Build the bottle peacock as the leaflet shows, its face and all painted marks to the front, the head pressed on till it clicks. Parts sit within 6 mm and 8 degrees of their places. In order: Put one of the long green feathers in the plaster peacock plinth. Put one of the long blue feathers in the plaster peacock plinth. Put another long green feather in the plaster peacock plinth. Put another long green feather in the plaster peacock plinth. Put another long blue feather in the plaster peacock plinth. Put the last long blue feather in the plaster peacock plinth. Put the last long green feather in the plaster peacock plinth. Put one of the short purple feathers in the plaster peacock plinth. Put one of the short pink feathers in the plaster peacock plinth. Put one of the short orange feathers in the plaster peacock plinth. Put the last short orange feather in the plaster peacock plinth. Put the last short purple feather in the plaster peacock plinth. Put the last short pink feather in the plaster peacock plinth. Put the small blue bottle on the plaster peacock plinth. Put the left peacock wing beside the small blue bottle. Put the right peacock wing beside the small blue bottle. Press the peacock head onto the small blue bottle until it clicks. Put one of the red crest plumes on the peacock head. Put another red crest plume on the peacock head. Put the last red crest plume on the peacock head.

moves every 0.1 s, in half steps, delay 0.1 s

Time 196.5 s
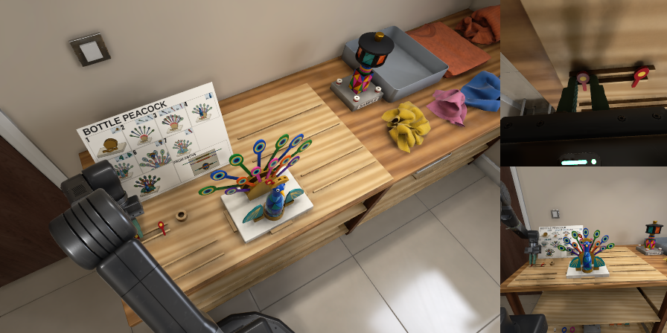C558 R411732326523586455588500547017e435620292

R504490497
R508474498500498504495
R528456495498496512500
R555444492494496519500
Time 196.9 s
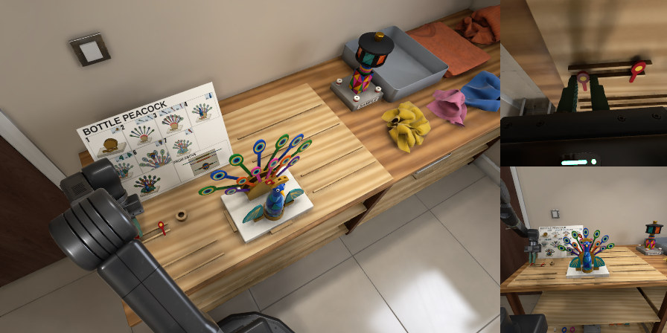C558 R413728326522587456588503548017e436618291

R574434495493494526500
R581426499496494532500
R582422505500496537500
R581420511506498538500
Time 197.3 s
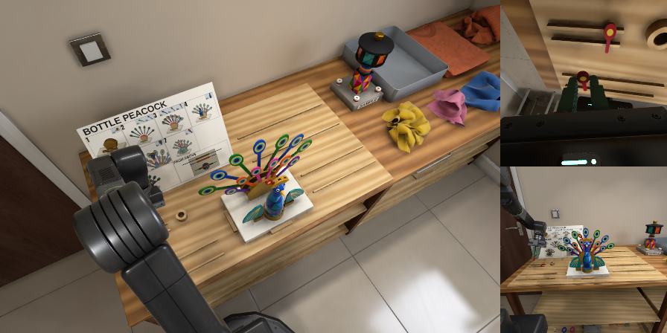C558 R429713325504588453583524551017e453605287

R576418520513500539500
R575418526516502541500
R575418530521504539500
R575420535527506538500
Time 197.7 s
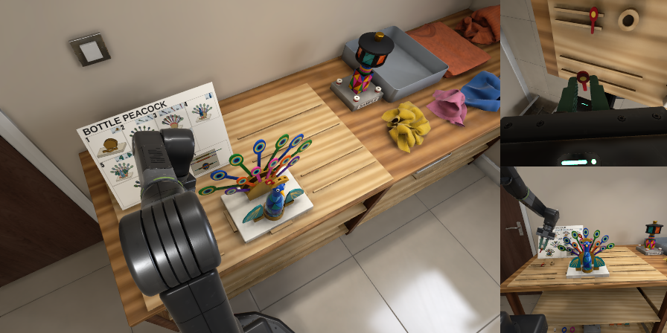C558 R446695330475589462573543554017e474592278

R575422537530508537500
R578426541532510536500
R584430542536514534500
R588436543535518531500
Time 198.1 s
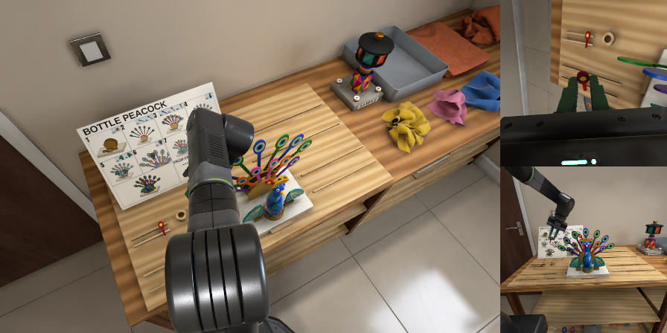C558 R463678339448584486563549560017e489585266

R596446542535522528500
R602456539533524527500
R607464530530528524500
R612476526527532522500
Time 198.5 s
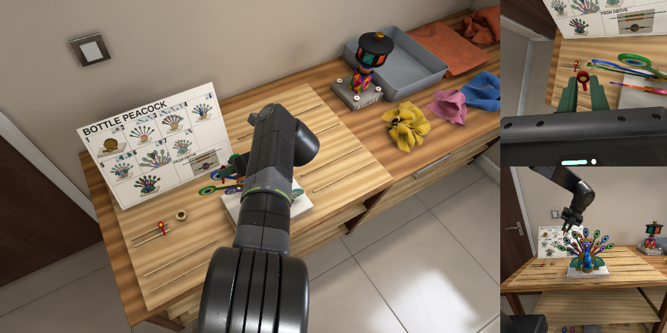C558 R485667349431570517563547562017e498583259

R614488518522536522500
R616500510520536522500
R613506503517536519500
R602512498512534516500
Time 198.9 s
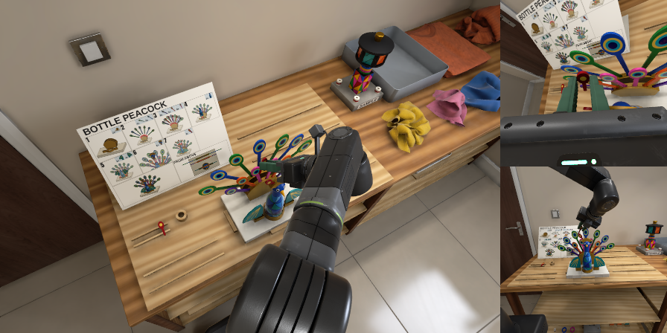C558 R511665352429553547571548552017e507584258

R582516493508528514500
R557518493508520511500
R532512495503512506500
R511504497501506503500
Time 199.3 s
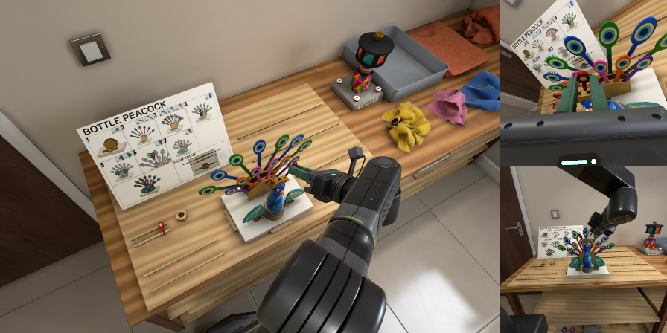C558 R527668351435543562574552542017e515585259

hold
hold
R498500499
hold
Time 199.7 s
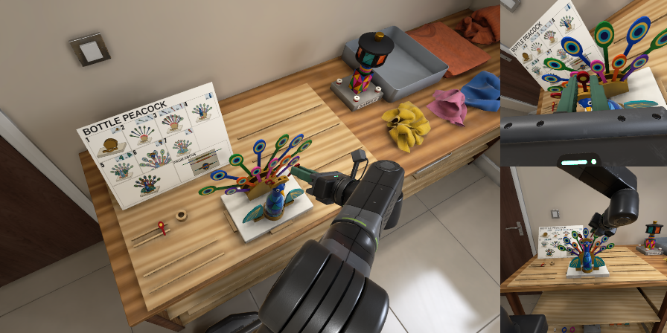C558 R528669351436542564575553540017e515585259

hold
R496500500
hold
hold
hold
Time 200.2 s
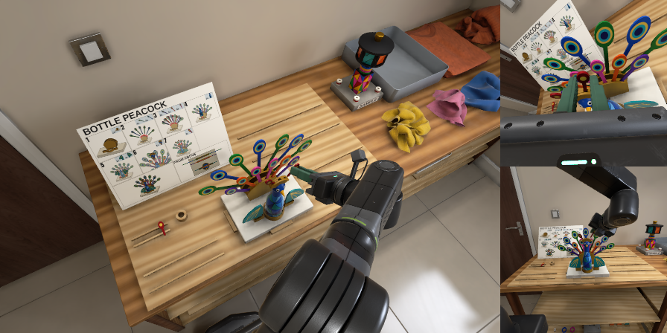C558 R528669351436542564575553540017e515586259

R496504500
R491510500499498502500
R488514498
R487518495
R489516496
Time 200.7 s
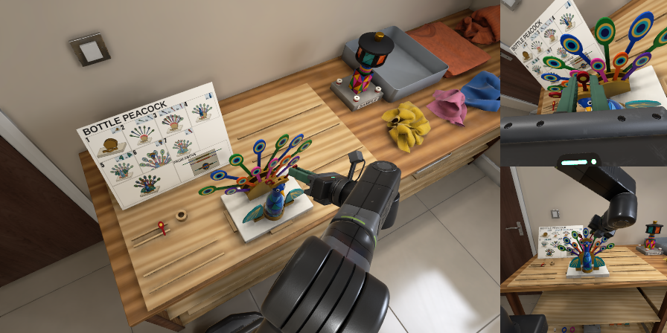C558 R527671351435542563574554540017e516586260

R493512496
R495506497
hold
R498500499
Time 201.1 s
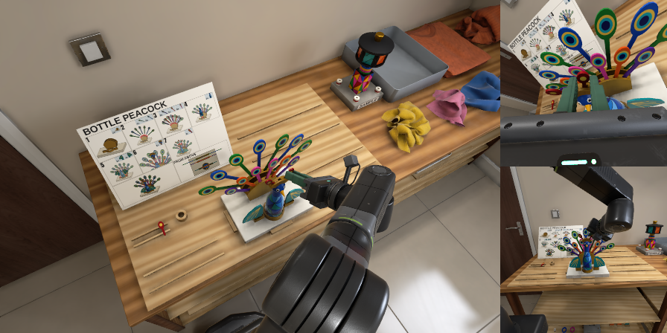C558 R525674351435542563574554541017e516586261

hold
R499500497500500500511
hold
R498498499
hold
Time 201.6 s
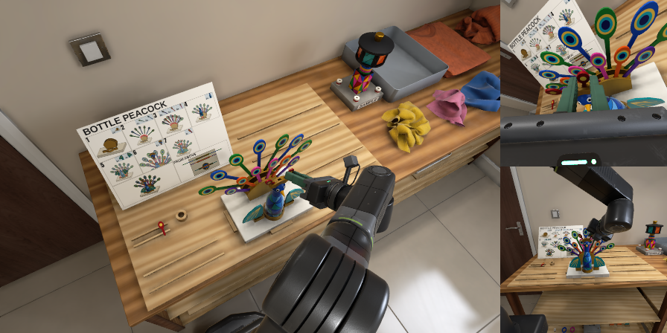C558 R525674350435542563574554541017e516586261

hold
hold
R499498497
R506492485496500500500
R509488471489498499500
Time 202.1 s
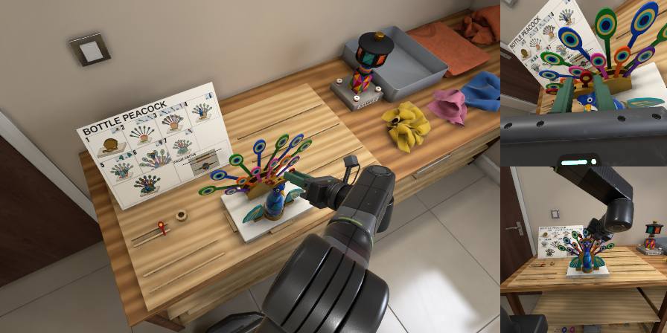C558 R525674350435542563574554540028e516586261

R489486457472494496500
R461486446455488495512
R433490444444484489500
R414498449441480483500
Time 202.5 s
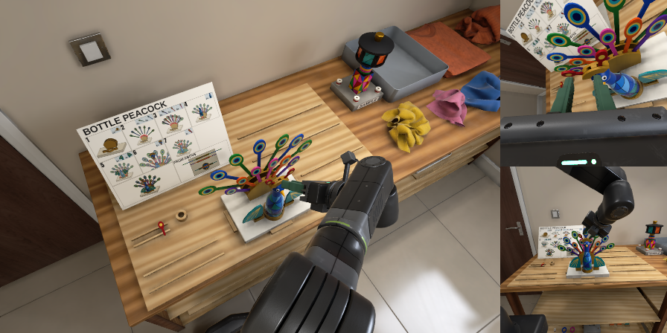C558 R523671342433555550573560532028e511584255

R398508457444476478500
R391516465447474475500
R390524475453474474500
R391530482458472472500
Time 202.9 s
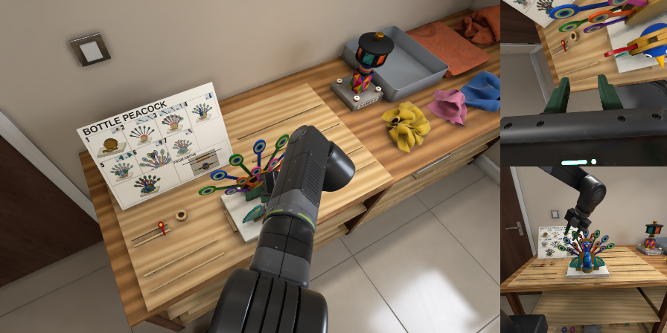C558 R499673331441581504580557518040e501582252

R394538489464472471500
R397544495471474470500
R401548502475476470500
R403550505479476472500
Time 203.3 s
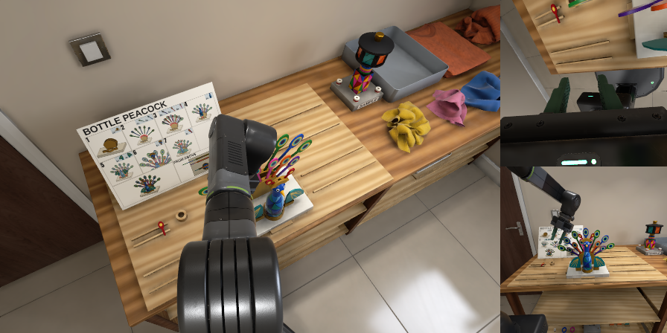C558 R476682329464589472588542523040e492584262

R406556509483478472500
R409560511487480474500
R412564515490482474500
R415566517493484476500
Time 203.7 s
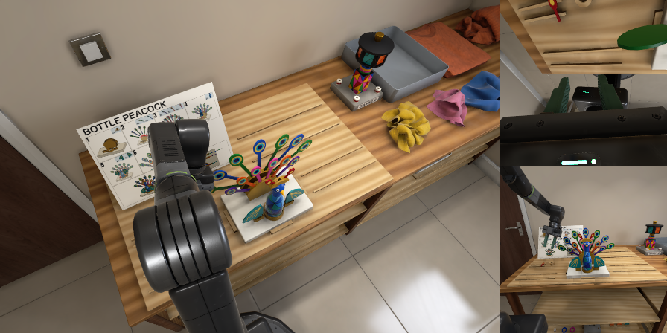C558 R455695332490590457591526533040e477592278

R416568519497486477500
R419570521498488478500
R425572520500490479500
R435570518501492482500
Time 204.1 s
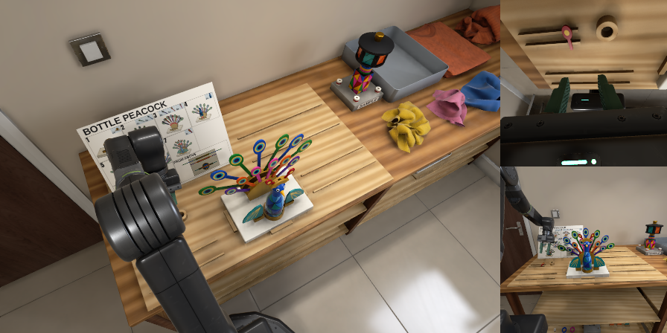C558 R436711337512588454590510542040e459605291

R453558515502494485500
R470542508501496489500
R487520502503498495500
hold
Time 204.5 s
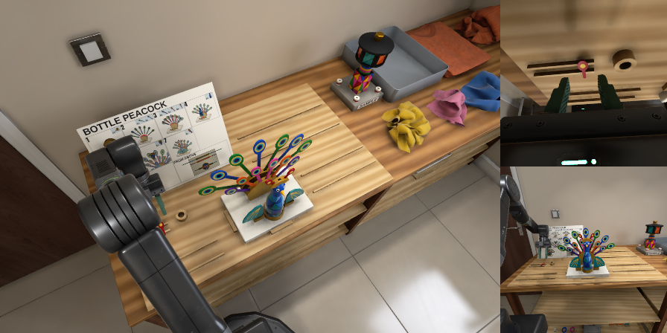C558 R427723340523586455589500546040e445617297

hold
hold
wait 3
R503496499
hold
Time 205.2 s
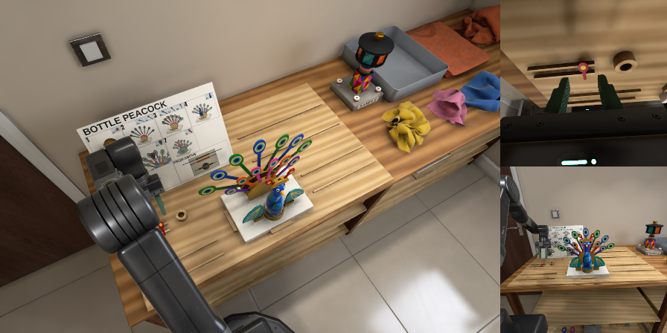C558 R427723340523587456589500546040e445617297

hold
hold
R506520490500498500489
R511538481
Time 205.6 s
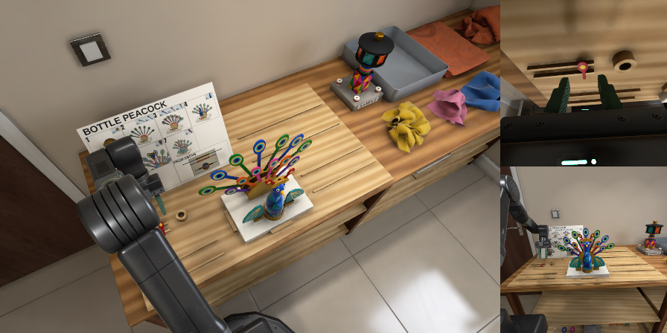C558 R427723340523587456589500546040e445617297

R510542478
R509534480
R507520488
hold
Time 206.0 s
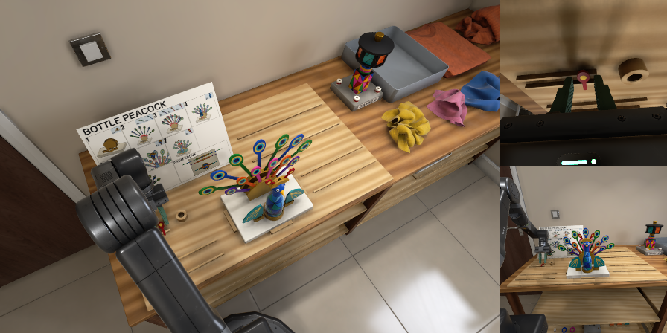C558 R429731335524587456588500547029e444619298

hold
hold
R501500498500498500500
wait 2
R503500499500500500484
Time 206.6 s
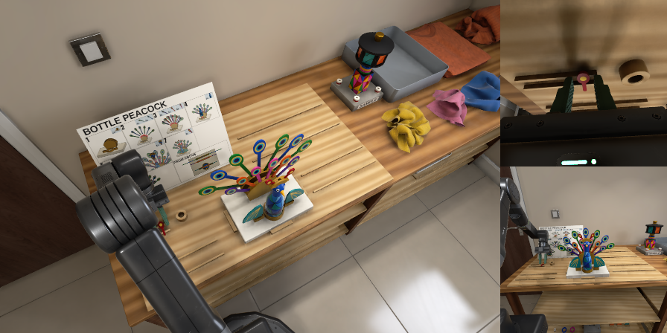C558 R429732335524587456588500548029e443619298

hold
hold
hold
hold
hold
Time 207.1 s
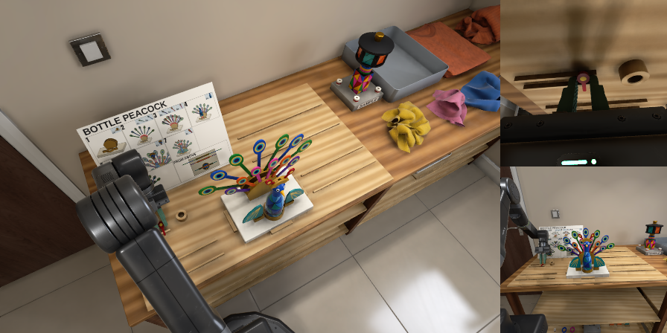C558 R429732335524587456588500548017e444619298

R501488498501500503495
R504468497502500505500
R517444498502500513500
R536422497502498524500
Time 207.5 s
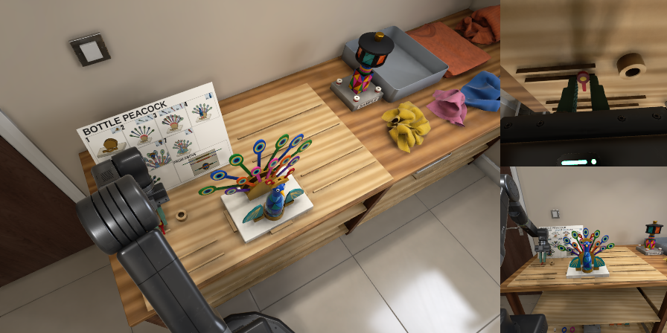C558 R430727335521588457588502548017e445616297

R552410497506498535500
R563404498510498540500
R568402501515498538500
R570402507520500539500
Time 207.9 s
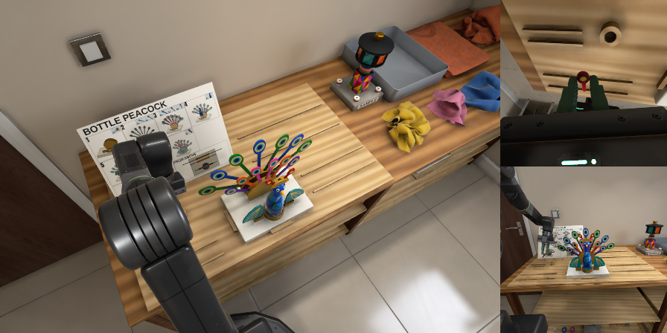C558 R442707335497593462584523550017e462600287

R571404508524500539500
R573406509530500537500
R576408512537502537500
R580410517541502534500
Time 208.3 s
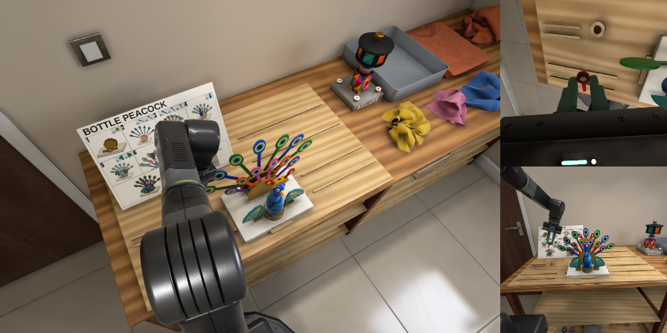C558 R458686338469594482575535556017e482587269

R583412519545504530500
R587416521550506526500
R593422522555508521500
R602430523558512519500
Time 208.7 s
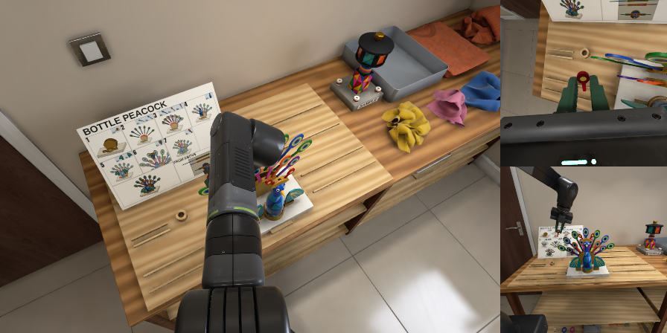C558 R477667342449584516569529566017e494581249

R611444523558518514500
R617464520557524509500
R618490513551528503500
R613520503540532502500
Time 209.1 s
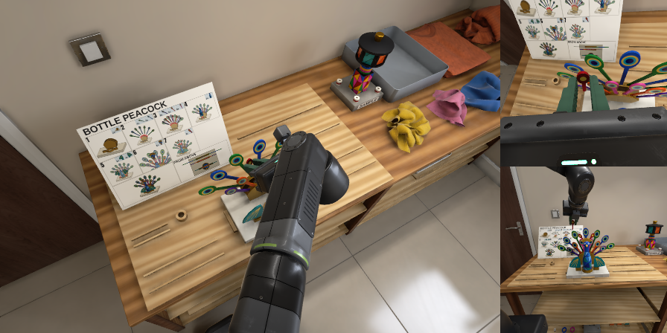C558 R502657347447562557577508563017e496580237

R589540497526528503500
R556546494512520502500
R527536497504512500500
hold
